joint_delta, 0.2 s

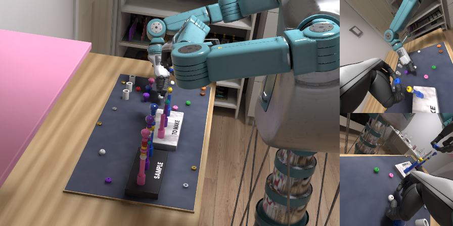R joints 56 40 -68 62 107 -74 -99, 460 -248 30, -1 3 -100, -30 95 4, 16, tips 17 25 107, 17 68 108, 6 44 74. L joints 80 11 -92 103 45 -60 50, 424 -104 179, 3 -3 -100, -64 77 -4, 6, tips 18 -32 106, 19 -59 108, 6 -45 64. Torso joints 347. Base. Camera 305 1497 939, 6 -87 -49, -99 -12 10

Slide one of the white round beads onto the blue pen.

R496489501477499501486501t500500500i500500500m500500500 L495502498498496505498496t500499499i500504498m500500500 B500500500
